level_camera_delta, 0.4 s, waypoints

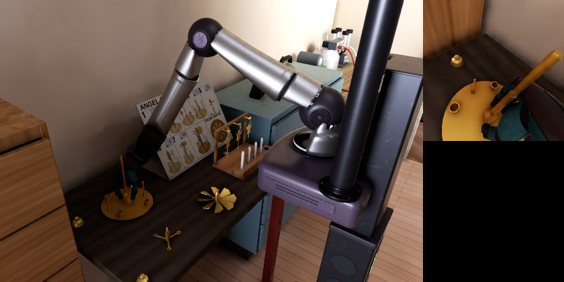R -272 708 891, 6 94 -34, -94 17 30, 20, tips 15 23 124, 15 71 126, 6 45 70, -10 40 62, -21 39 57. Base. Camera 740, 1 49 87, 100 -2 0

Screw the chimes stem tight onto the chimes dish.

R499499497500431500500t500500500i500500500m500500502r500500503l501500502 B500500500
